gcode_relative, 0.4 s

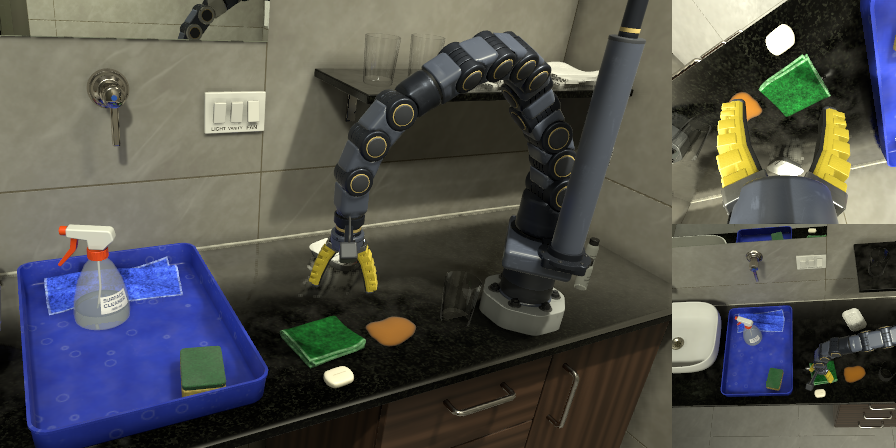R 293 334 991, -1 -2 -100, 98 18 -2, 61. Camera 97 1122 1462, 24 -87 -42, -95 -31 10

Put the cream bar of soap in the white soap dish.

G91 G1 X-10.1 Y13.6 Z-59.4 A-0.2 B-0.6 C-25.2 S60.1
